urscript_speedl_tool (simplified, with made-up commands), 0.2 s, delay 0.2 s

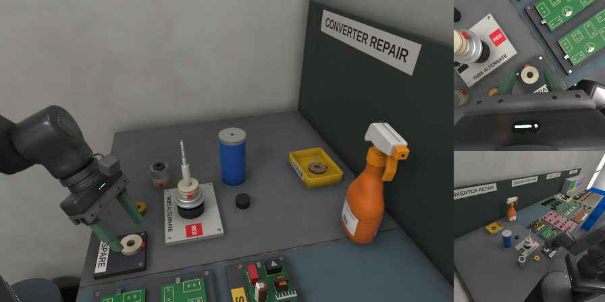R -207 444 390, 40 90 -14, -32 0 -95, 60. Base. Camera 1434, -2 56 83, 100 4 0

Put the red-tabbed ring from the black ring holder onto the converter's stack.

speedl(in_tool([0.000, 0.000, 0.000, 0.00, 0.00, 0.00]), a=5)
rq_move(116)
set_base([0.000, 0.000, 0.00])
